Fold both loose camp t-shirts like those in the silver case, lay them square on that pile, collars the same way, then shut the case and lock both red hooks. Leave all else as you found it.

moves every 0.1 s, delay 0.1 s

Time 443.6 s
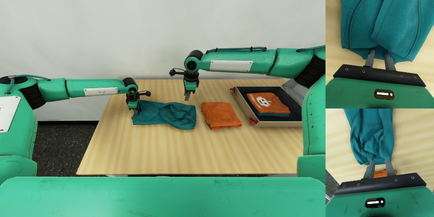C550 R535608365500600500502500600031e616535321 L459642365500600500498500400030e383558319 E500550

L489502499
L489502499
L489502498
L489502498
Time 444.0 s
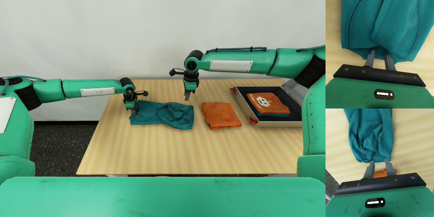C550 R535608365500600500502500600031e616535321 L455642366500600500498500400030e381558317 E500550

L489502499
L492502499
L495502499
hold
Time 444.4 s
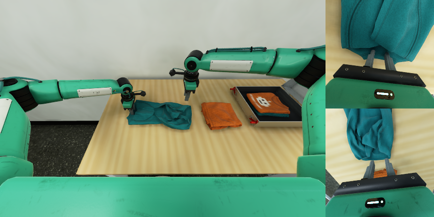C550 R535608365500600500502500600031e616535321 L452642366500600500498500400030e379558316 E500550

hold
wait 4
R499508498
R499517498
R499525498
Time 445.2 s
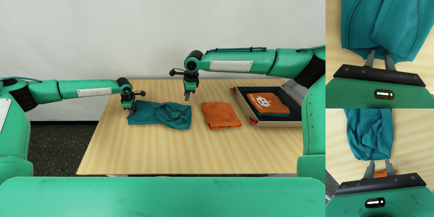C550 R535610365500600500502500600031e616536322 L452642366500600500498500400030e378558316 E500550

R498529498
R498532497e493515506
R498531497
R498526498
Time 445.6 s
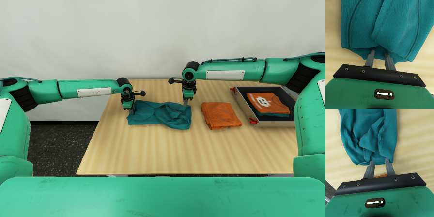C550 R534622364500600500502500600031e614542323 L452642366500600500498500400030e378557316 E500550

R498521498
R499511499
hold
R500499499
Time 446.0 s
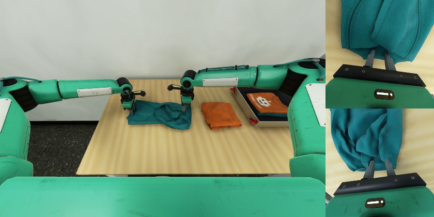C550 R533631364500600500502500600031e613546324 L452642366500600500498500400030e378557315 E500550

hold
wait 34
R500501499
R500503499
R500505499
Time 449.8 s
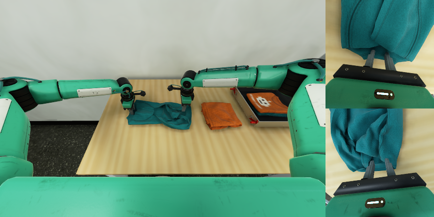C550 R533631363500600500502500600031e613546324 L452642366500600500498500400030e378557316 E500550

R500505500
R500505500
R501505499
R501505499
